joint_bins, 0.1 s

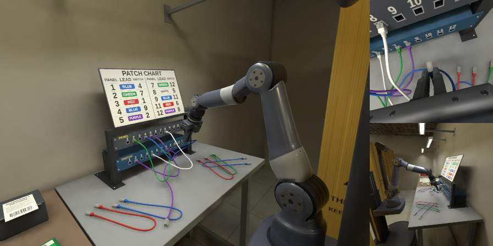R joints 12 26 76 7 53 -15, 604 -95 997, 43 1 -90, -1 -100 -1, 10. Torso joints 404. Base. Camera -25 585 1298, 66 -71 -22, -74 -68 -3

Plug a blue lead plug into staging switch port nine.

127 131 133 134 111 123 0 128 128 128 128
